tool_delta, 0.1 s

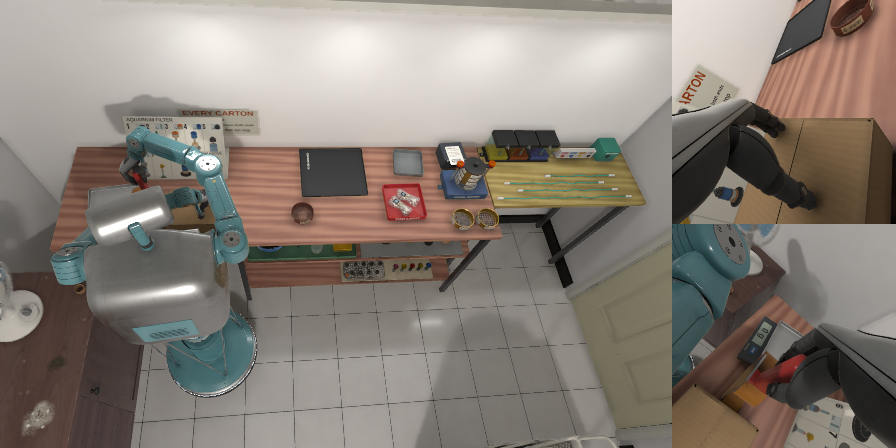R -632 1449 967, 25 96 -7, -96 25 -11, 17, tips 16 31 124, 20 64 126, 4 63 124. L -389 1617 974, -8 99 7, -58 1 -81, 91, tips 14 6 124, 21 -100 125, 4 -100 125. Base. Camera 1734, 8 87 49, 100 -10 0

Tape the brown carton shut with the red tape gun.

R499497500502500500485t501523491i500481494m501489496 L500502508498500500496t501498501i500502501m500500501 B500500500
